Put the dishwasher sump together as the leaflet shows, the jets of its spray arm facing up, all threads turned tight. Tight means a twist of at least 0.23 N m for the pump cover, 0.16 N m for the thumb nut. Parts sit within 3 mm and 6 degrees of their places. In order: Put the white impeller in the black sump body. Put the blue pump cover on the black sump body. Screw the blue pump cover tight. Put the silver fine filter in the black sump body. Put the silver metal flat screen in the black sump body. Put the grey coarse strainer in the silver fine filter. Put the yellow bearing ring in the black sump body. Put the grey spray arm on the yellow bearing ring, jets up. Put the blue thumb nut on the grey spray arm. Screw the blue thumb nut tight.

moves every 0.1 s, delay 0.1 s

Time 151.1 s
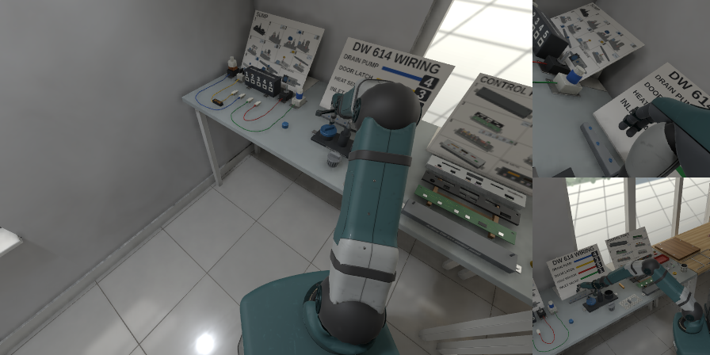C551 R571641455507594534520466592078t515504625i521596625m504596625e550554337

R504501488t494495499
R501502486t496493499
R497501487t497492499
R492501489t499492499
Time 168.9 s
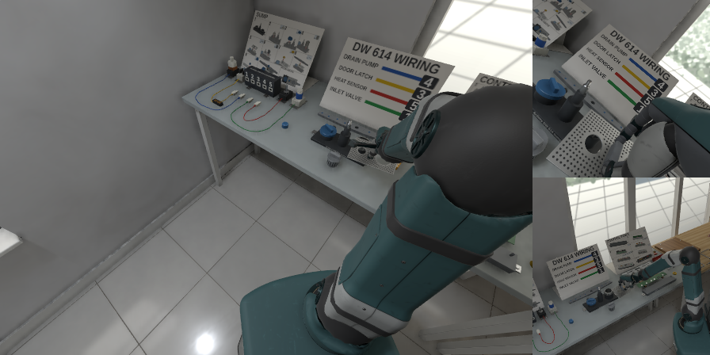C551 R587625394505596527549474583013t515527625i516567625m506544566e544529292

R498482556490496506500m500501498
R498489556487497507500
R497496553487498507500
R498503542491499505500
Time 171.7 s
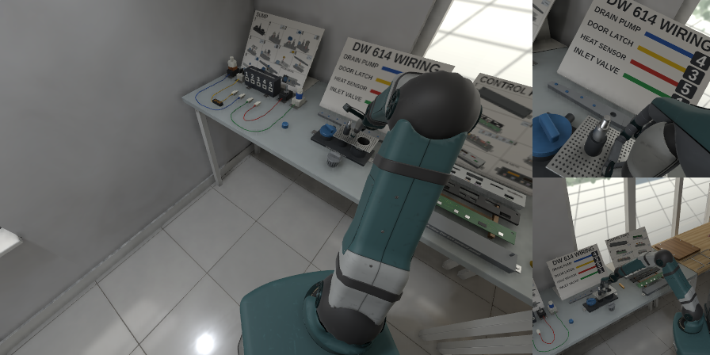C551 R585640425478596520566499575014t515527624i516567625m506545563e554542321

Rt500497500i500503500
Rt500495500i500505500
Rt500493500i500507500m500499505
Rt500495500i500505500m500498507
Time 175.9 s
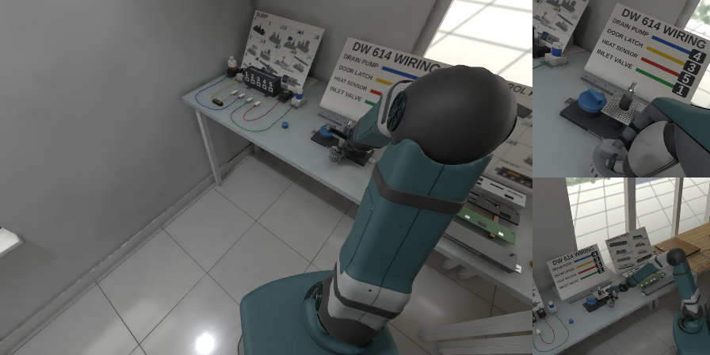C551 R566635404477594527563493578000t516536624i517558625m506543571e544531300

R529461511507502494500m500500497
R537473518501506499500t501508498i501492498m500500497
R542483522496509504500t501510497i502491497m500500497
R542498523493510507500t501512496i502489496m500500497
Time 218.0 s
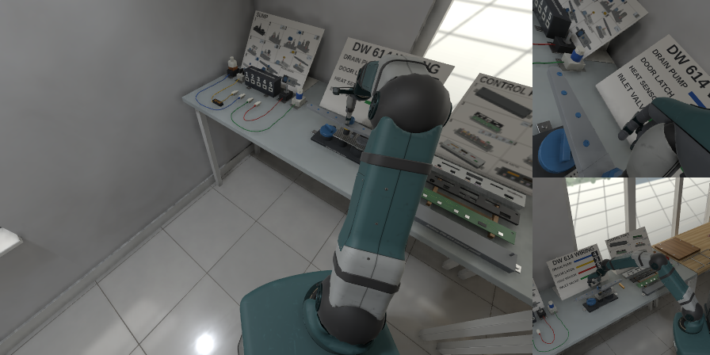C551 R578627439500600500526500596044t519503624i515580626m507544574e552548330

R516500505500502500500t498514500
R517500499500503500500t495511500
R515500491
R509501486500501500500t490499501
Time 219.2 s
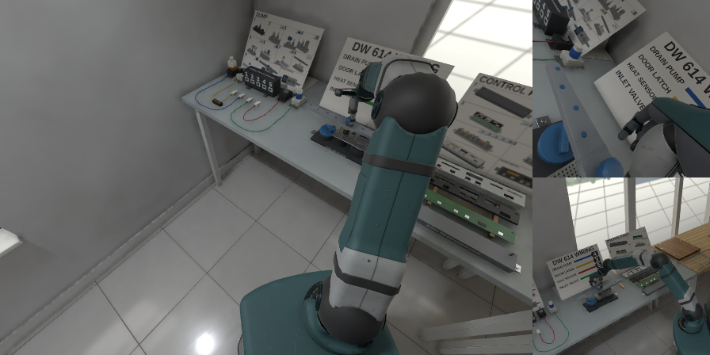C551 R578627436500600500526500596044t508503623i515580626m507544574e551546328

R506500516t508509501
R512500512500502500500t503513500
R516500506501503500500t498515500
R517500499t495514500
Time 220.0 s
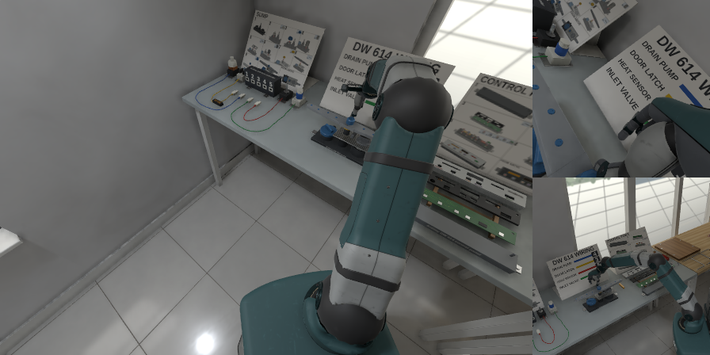C551 R585627438500600500531500595021t520526623i515580626m507544574e554547328

R486501489500498500500t491489501
R484501493t496486501
R488501497500498500500t502484501
R492501497t505482502
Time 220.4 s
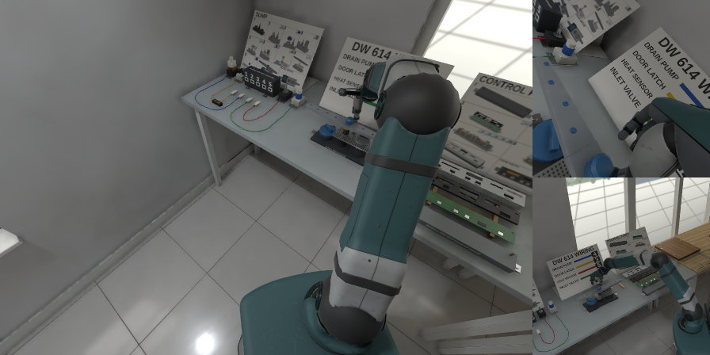C551 R581627435500600501529499596021t502526621i515580626m507544574e552545326

Rt508480502
Rt512478503
Rt515476503
R504500499499502501500t519475503
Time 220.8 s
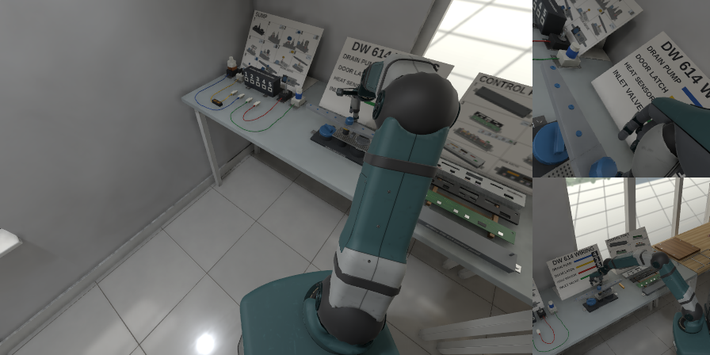C551 R580627435500600501528499596023t499524621i515580626m507544574e551545326

R515497503499503501500t522474502
R519492505500504500500t524475502
R516486503t523487500
R505486496500499499500t505504501i501495500
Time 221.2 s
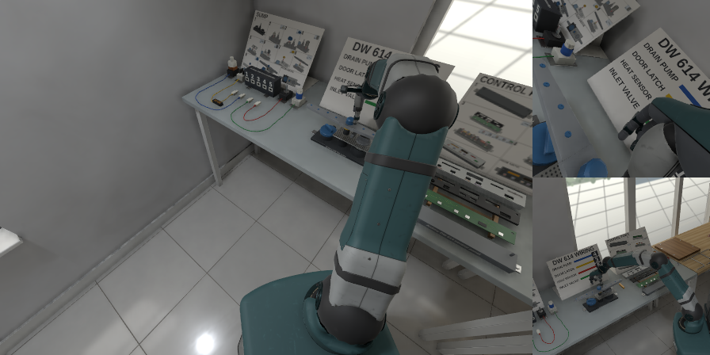C551 R585624437500600500530500595050t518497624i515580626m507544574e554546328

R492492488499493496500t495514501i501492499m500500499
R484497483498488493500t492515501i501492499m500500497
R481499482498486492500t495509500i499502500m500500501
R484500486499489493500t498502500i500502500
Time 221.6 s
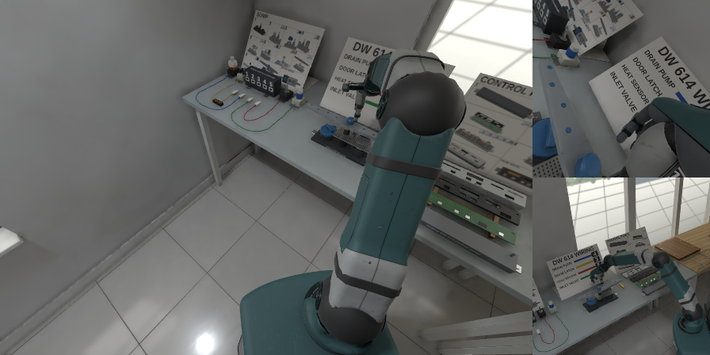C551 R582621432507600499519500598034t517509625i516572625m507544572e551542322

R491500493499494497500t500513499i501488498m499500500
R496500499t500503500i500502500m499500500
Rt499504500
R499500500500500500500t499499500m500500501
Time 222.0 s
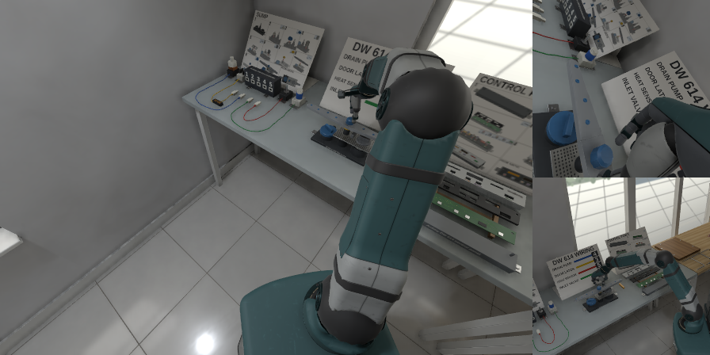C551 R578621429512599498512500599026t516517625i516571625m506544573e550541320

R500503500500497498500t499503499i499500500
R499509500500492494500t500503500
R498514500500488491500i500498500
R497514499500487490500
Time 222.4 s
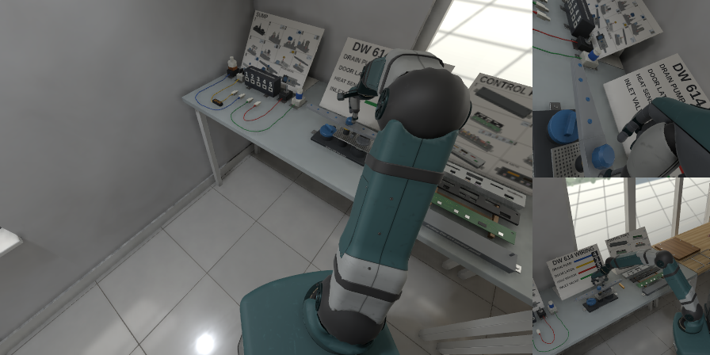C551 R578624430519598500502500600026t515519624i515575625m506544574e549541321

R498511499500490492500
hold
hold
R500500500
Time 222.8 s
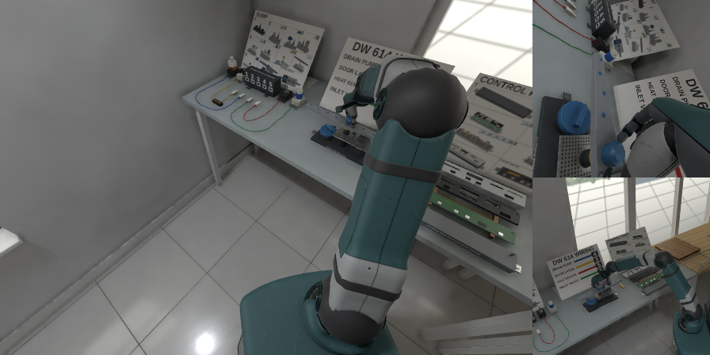C551 R578627429526597502493500600025t515519625i515575625m506544574e549541321

Rt500505500i500496500
hold
Rt500505500i500496500
Rt500505500i500496500
Rt500505500i500496500
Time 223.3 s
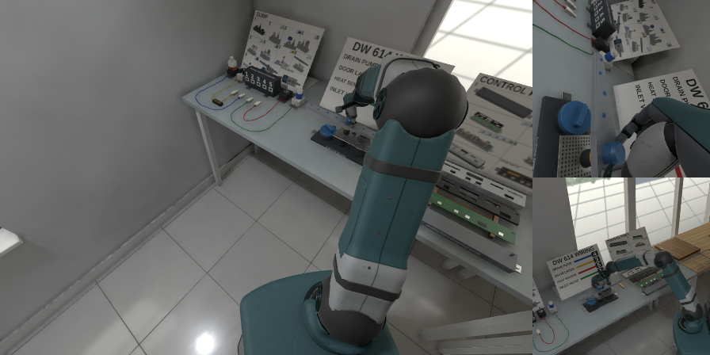C551 R578627429526597502493500600017t515525625i516570625m506544574e549541321

Rt500505500i500496500
Rt500501500i500495500
Rt500507498i500494499
Rt501520493i502482494m500500497
Rt503532487i504471488
R500499501500503502500t503533486i505469487m500500497
R501499501500509507500t503530488i505472489m500500497
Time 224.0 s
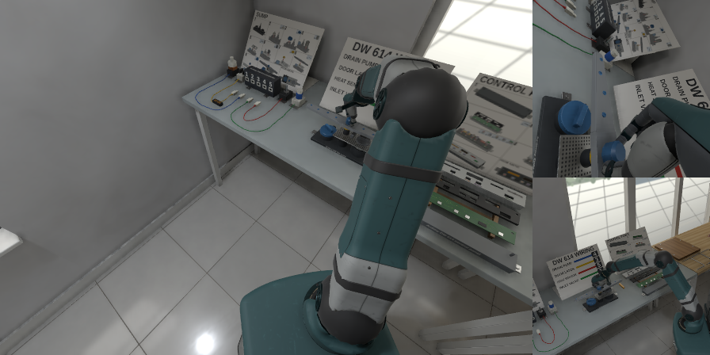C551 R578627429525597502494500600012t515529624i515567625m506544572e549541321

R502499501500513510500t503531488i506471488m500500497
R502499501501515511500t503533487i505469487m500500497
R502499501501516511500m500500497
R503499500502516511500t506533486m500500497
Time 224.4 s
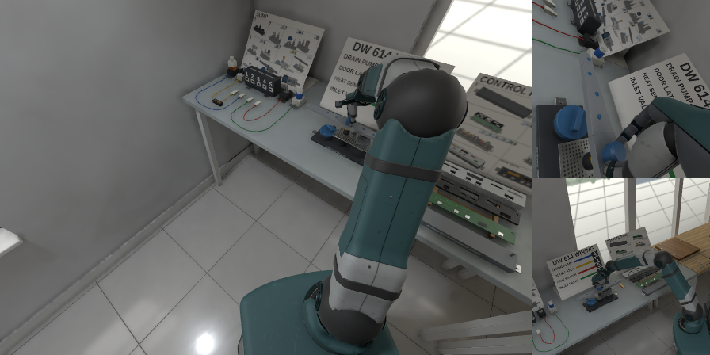C551 R578627429512599499512500599011t513529624i515566625m506544568e550542322

R503499500502516511500
R502499499503516511500i503471487m500500497
R503499499504516511500
R503499499504516510500t511533486m500501498
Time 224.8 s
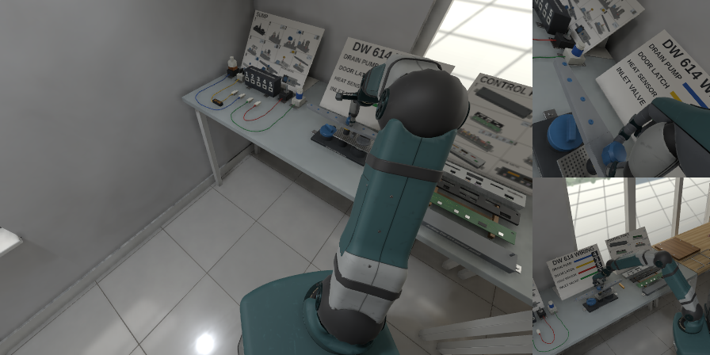C551 R578627429494600503537500593010t509530623i518565625m506544564e551541321

R503500499505515510500
R503500498505515510500t514532487m500501499
R503500498506515510500
R503500498507516510500t517532487
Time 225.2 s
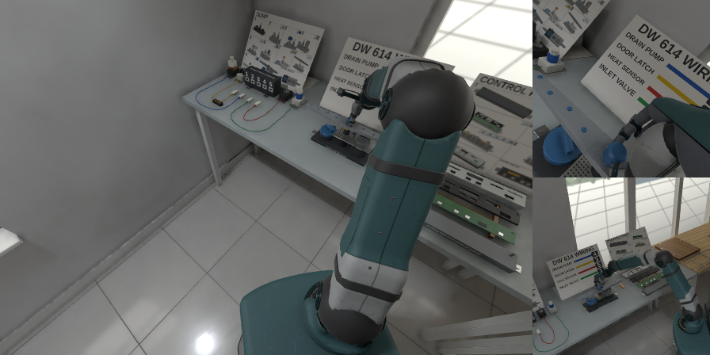C551 R578627429483598511553500585009t507531623i518565625m506545563e551540320

R503500498506512508500
R503500498503507504500t519532487
hold
R502500499
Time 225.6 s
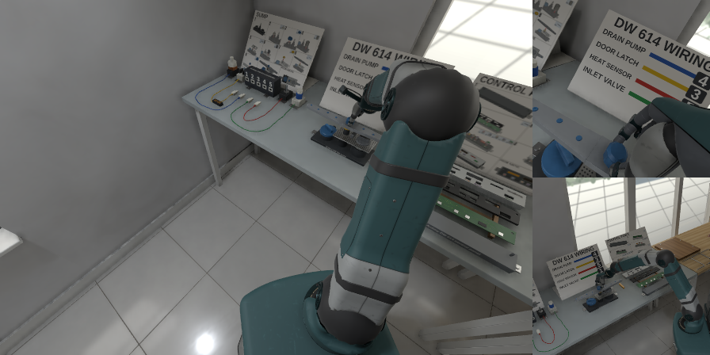C551 R578627429476595520564500577009t507531623i518565625m506545563e551540319

Rt520532486
hold
hold
R503500499
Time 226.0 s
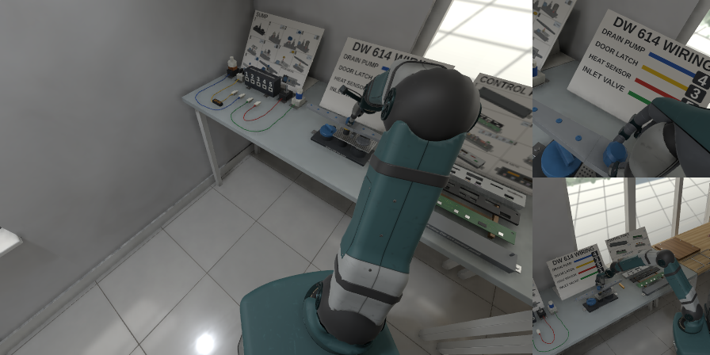C551 R578627429476595520564500577010t508531623i518565625m506545563e551540319

Rt520532486
hold
hold
Rt510518495i500484495
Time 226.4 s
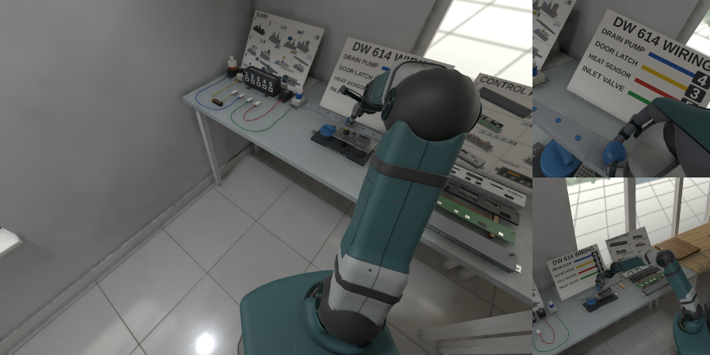C551 R579627429477595520564500577010t511530624i518565625m506545563e551540319

Rt498500500i500499500
Rt498498500i500502500
Rt500497500i501504500
R502500499t502490500i500509500m500499503
Rt504489500i498510500m500499506
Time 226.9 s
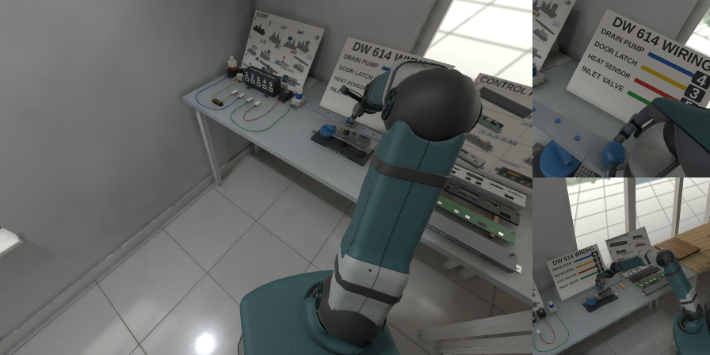C551 R579627429476595520565500576016t510526624i518569625m506545563e551540319

Rt504493500i498504500
Rt503499500i498500500m500500506
R500491500500499499500t502491500i499508500m500500506
R500476499i499509500
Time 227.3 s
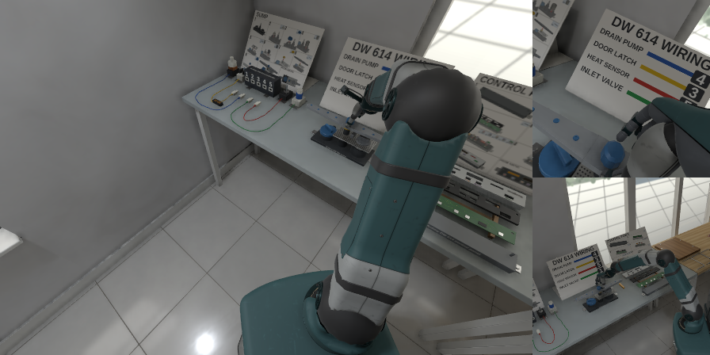C551 R579627429476595520565500576026t514518624i516575625m506544570e551539318

R500463494501497496500
R500457485502494493500
R501460474502493491500
R501467464502493490500
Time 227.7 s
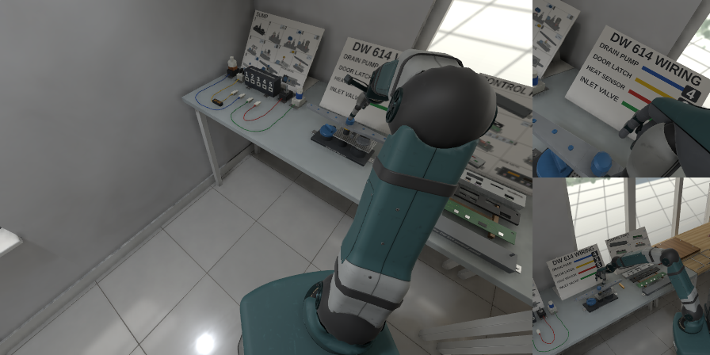C551 R579612425482596521560494580040t515509624i515584625m506544574e548534308

R502477457502494490500
R502485454503496491500
R502495457502497492500
R502505465501497493500
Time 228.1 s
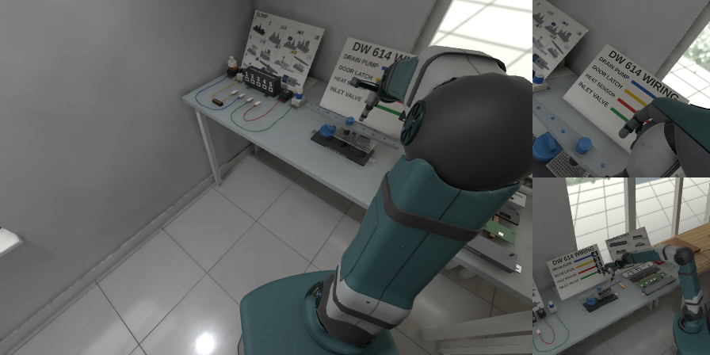C551 R581604406495597524551482584040t515509624i515584625m506544574e542528290

R502509478501498495500
hold
R501501498
R500500500m500500501
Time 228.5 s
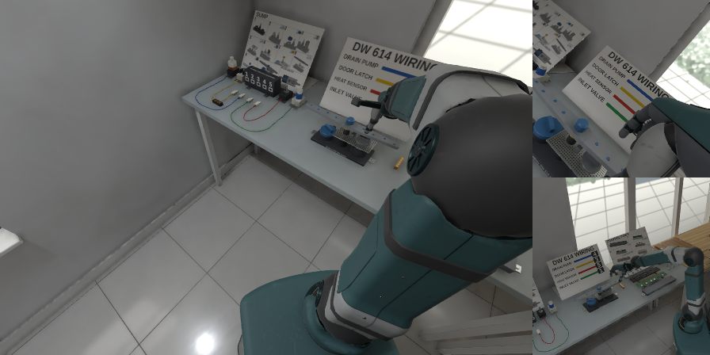C551 R581606400499597525549478584040t515509624i515584625m506544574e541528285

hold
hold
hold
hold
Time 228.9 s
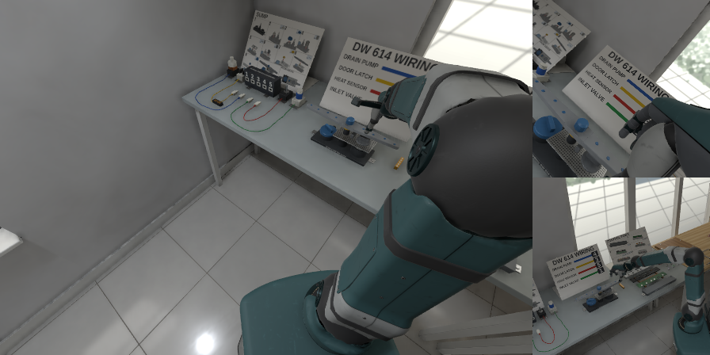C551 R581606400499597525549479585040t515509624i515584625m506544574e541528285

hold
hold
hold
hold
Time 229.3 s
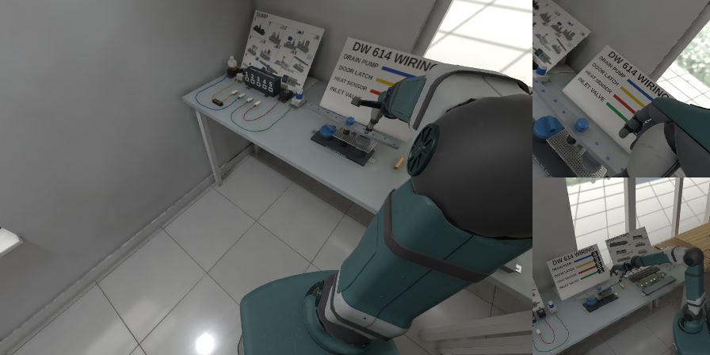C551 R581606400499597525549479585040t515509624i515584625m506544574e541528285

done
